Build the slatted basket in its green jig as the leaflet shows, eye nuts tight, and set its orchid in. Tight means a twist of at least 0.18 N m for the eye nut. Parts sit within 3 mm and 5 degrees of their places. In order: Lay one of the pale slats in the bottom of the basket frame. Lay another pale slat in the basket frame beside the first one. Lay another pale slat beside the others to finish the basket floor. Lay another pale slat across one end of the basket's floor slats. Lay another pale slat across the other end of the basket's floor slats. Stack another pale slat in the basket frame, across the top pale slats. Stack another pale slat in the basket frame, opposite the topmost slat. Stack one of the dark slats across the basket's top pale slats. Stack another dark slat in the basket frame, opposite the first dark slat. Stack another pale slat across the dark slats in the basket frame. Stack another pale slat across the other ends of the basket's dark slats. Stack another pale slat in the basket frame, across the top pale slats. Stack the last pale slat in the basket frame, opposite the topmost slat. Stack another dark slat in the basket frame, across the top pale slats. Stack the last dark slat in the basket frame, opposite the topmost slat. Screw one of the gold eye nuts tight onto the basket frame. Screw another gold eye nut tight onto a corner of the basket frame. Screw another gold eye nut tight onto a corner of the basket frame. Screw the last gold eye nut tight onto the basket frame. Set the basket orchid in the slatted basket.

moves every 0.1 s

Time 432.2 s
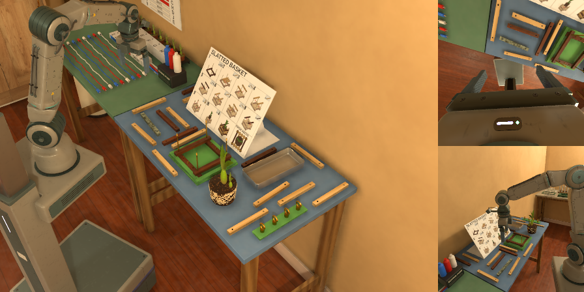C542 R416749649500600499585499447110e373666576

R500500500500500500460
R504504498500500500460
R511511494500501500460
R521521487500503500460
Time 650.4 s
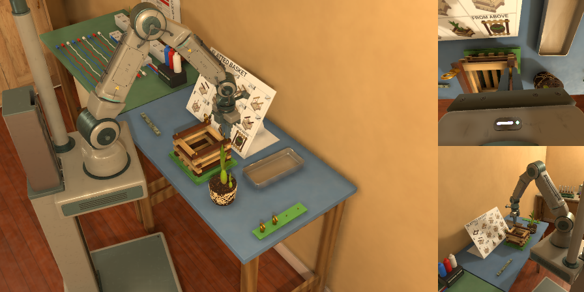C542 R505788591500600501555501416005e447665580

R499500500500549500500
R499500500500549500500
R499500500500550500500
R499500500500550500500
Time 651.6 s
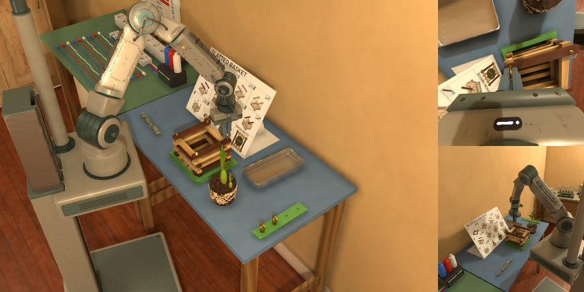C542 R505788591499600500408500461005e440671598

R499500500501528500500
R499500500500519500500
R499500500500514500500e498505508
R499500500500513500500
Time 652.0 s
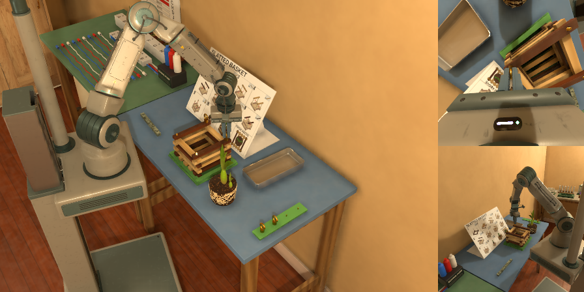C542 R505788591499600500400499497006e439673601

R499500500500513500500
R499500500500513500500
R499500500500513500500
R499500500500513500500
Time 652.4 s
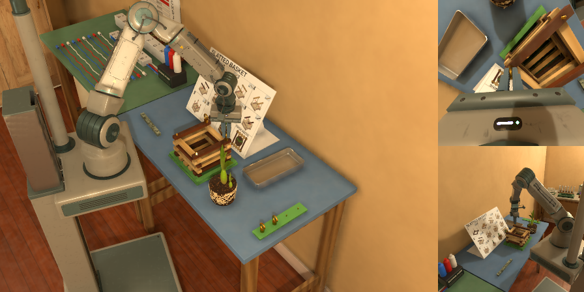C542 R505788591499600500401499512006e439674604

R499500500500514500500
R500500500500499500500
hold
hold
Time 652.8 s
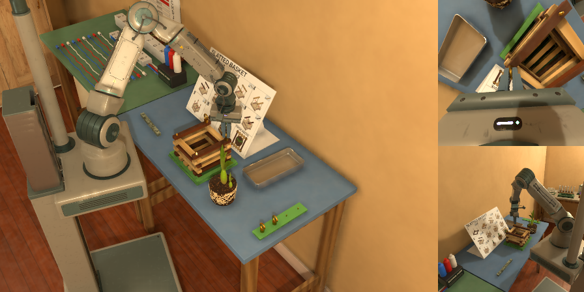C542 R505789591499600500401499517006e439674604

hold
hold
R500500500500501500520
hold
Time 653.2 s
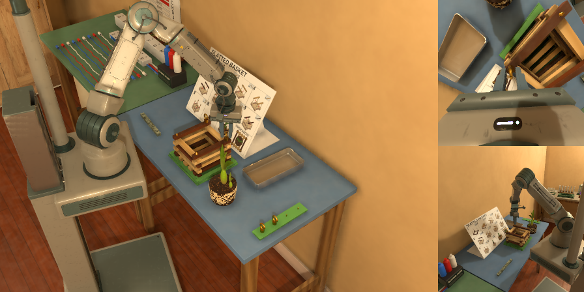C542 R505789591499600500401499517026e439674604

hold
hold
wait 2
R500490500
R500480499
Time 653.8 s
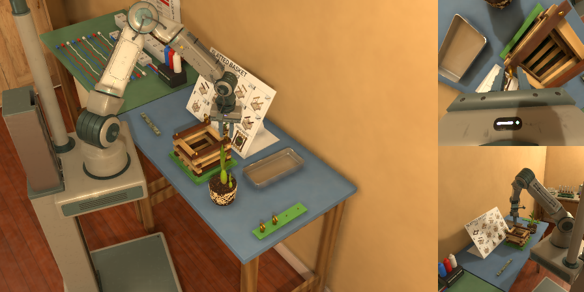C542 R505788591499600500402499517026e438674604

R504475495500499500500
R511479489500498500500
R523486477500495500500
R533491466500491500500
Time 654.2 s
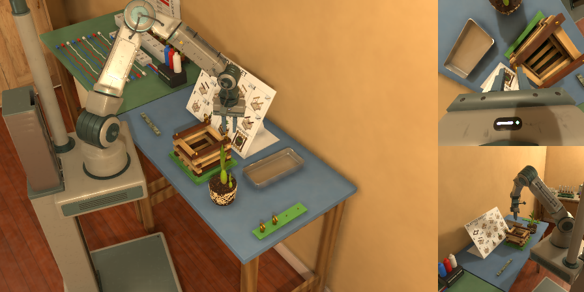C542 R509779587499600500401499514026e438671600

R538494456500487500500
R539495451500484500500e536509478
R537497448500483500500e536511475
R534500447500484500500e536511472
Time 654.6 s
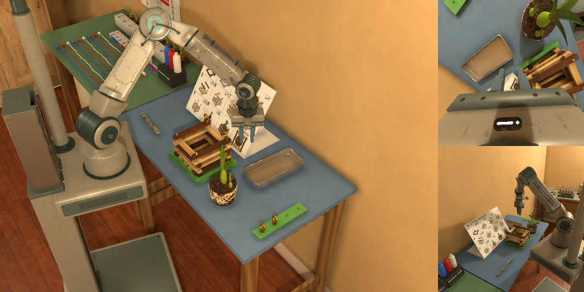C542 R525777568499600500400499493026e453675591

R531504445500484500500e535512469
R528507443500484499500e533513467
R525512443500483499500e532516466
R522516443500483500500e531518465
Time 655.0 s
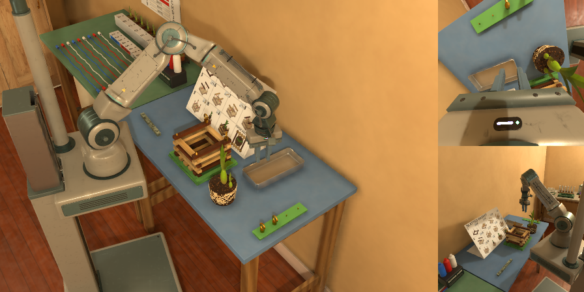C542 R536779548500600501404500474026e467680578

R518522444500483500500e530520463
R515526445500484500500e527522463
R511531448500485499500e525524464
R508535453500487499500
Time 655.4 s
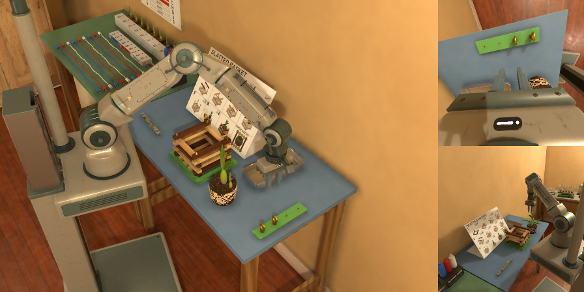C542 R544790523500600501414500450026e479689563

R505536464500491500500
R503532475500496500500
R501524488
R500516496
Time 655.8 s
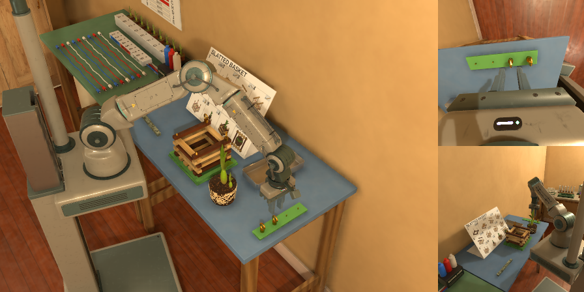C542 R546803512500600501418500443026e485698554

R500508500
hold
R500500500
hold
hold
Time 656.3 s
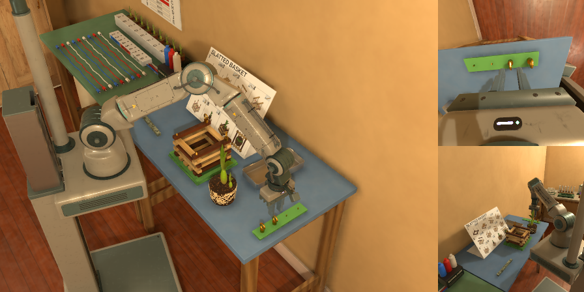C542 R546805512500600501418501443026e486699554

R501509500500499500500
R502518500500498500500
R502524500
R501522500
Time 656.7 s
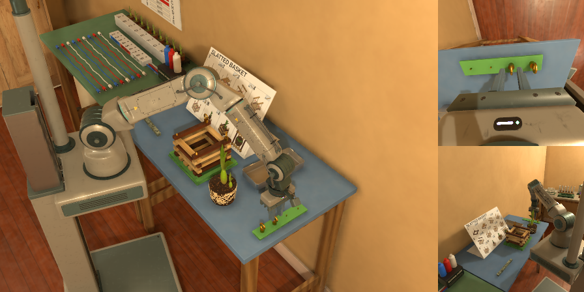C542 R547812512500600501419501441026e487703553

R499518500
R499512500
R500506500
hold
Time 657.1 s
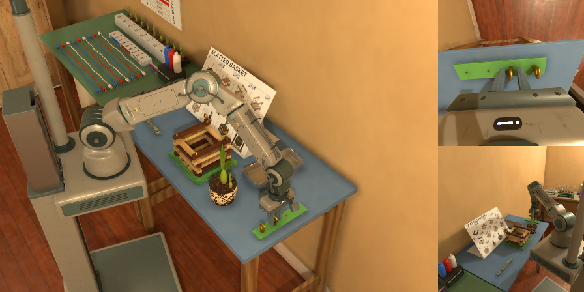C542 R547816512500600501419501441026e489706552

hold
R500500500500500500474
hold
hold
hold
